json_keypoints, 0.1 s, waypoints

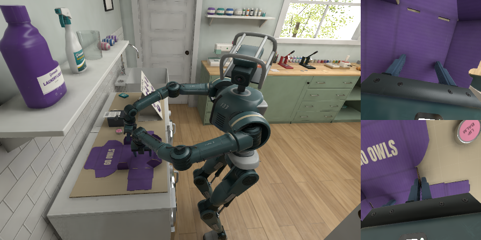R 647 -107 906, 17 2 -98, 0 -100 -2, 6. L 545 10 878, 0 -27 -96, -100 -1 0, 76. Base. Camera 415 829 1671, -9 -83 -55, -100 8 4
{"right": {"points": [626.8, -109.4, 1024.7, 647.4, -93.9, 906.8, 647.3, -119.9, 906.2]}, "left": {"points": [545.1, 42.6, 993.4, 497.7, 9.7, 877.9, 593.2, 10.2, 878.0]}, "base": [0.0, 0.0, 0.000]}

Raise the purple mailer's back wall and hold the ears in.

{"right": {"points": [627.9, -107.3, 1023.7, 648.4, -95.2, 905.7, 648.4, -115.2, 905.3]}, "left": {"points": [543.4, 42.4, 985.8, 496.0, 10.4, 869.9, 592.2, 11.0, 870.3]}, "base": [0.3, -0.7, 0.000]}
